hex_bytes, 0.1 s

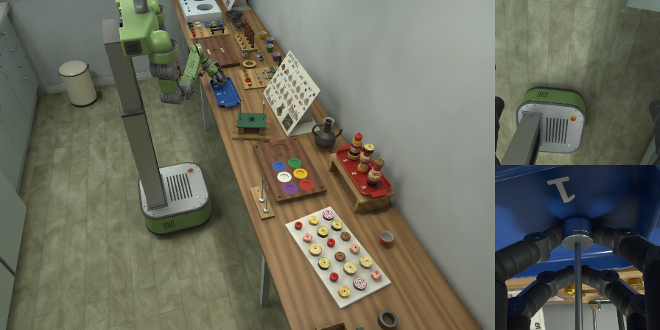R -149 1258 1972, 57 82 3, -6 0 100, 18, tips 18 -17 147, 18 17 146, -18 6 142, -18 -6 142. L -631 1208 2402, 0 100 0, 93 0 38, 126, tips 18 74 147, 18 -74 147, -18 -74 147, -18 74 147. Base. Camera 2141, 0 71 70, 100 0 0

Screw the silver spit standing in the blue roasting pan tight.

7F77FB7FA8E47E9941F86800800800800800800800800800800800800800800800800800800000800800800800800800800800800800800800800800800
